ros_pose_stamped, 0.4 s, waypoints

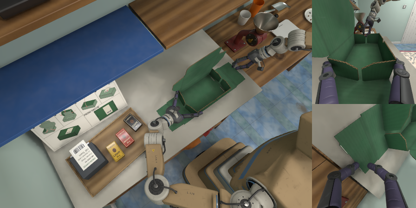R 510 -245 877, 34 50 -79, 44 66 61, 19, tips 0 -20 147, 0 16 146. L 482 112 900, 11 -96 -24, -99 -11 0, 126, tips 0 76 145, 0 -89 140. Base. Camera 249 485 1874, 31 -22 -93, -57 -82 0
right_pose: {position: {x: 0.5103, y: -0.2452, z: 0.8767}, orientation: {x: 0.275, y: 0.906, z: 0.308, w: 0.096}}
right_gripper: {position: 0.0192}
right_thumb: {thumb_x: 0.0000, thumb_y: -0.0198, thumb_z: 0.1467}
right_index: {index_x: 0.0000, index_y: 0.0159, index_z: 0.1463}
left_pose: {position: {x: 0.4815, y: 0.1117, z: 0.9002}, orientation: {x: 0.586, y: -0.525, z: 0.462, w: 0.409}}
left_gripper: {position: 0.1261}
left_thumb: {thumb_x: 0.0000, thumb_y: 0.0758, thumb_z: 0.1454}
left_index: {index_x: 0.0000, index_y: -0.0891, index_z: 0.1400}
base: {forward: 0.0000, left: 0.0000, turn_left: 0.000}

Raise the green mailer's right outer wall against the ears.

right_pose: {position: {x: 0.5095, y: -0.2304, z: 0.9031}, orientation: {x: 0.251, y: 0.911, z: 0.315, w: 0.087}}
right_gripper: {position: 0.0070}
right_thumb: {thumb_x: 0.0000, thumb_y: -0.0155, thumb_z: 0.1462}
right_index: {index_x: 0.0000, index_y: 0.0162, index_z: 0.1461}
left_pose: {position: {x: 0.4809, y: 0.1084, z: 0.9001}, orientation: {x: 0.585, y: -0.525, z: 0.461, w: 0.412}}
left_thumb: {thumb_x: 0.0000, thumb_y: 0.0714, thumb_z: 0.1473}
left_index: {index_x: 0.0000, index_y: -0.0815, index_z: 0.1445}
base: {forward: 0.0000, left: -0.0001, turn_left: 0.000}
